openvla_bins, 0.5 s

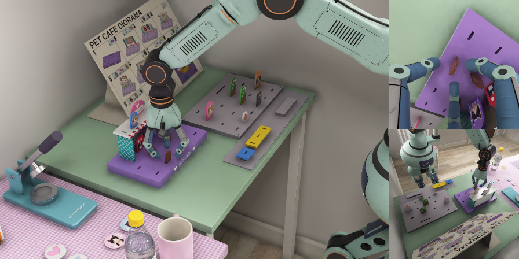R -74 55 1560, 5 83 56, -87 -24 43, 43, tips 0 -32 147, 23 14 146, -25 15 147. Base. Camera 981, -4 -82 -57

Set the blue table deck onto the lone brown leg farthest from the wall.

160 107 117 131 172 158 118 128 127 128 129 128 128 129 127 128 128 128 128
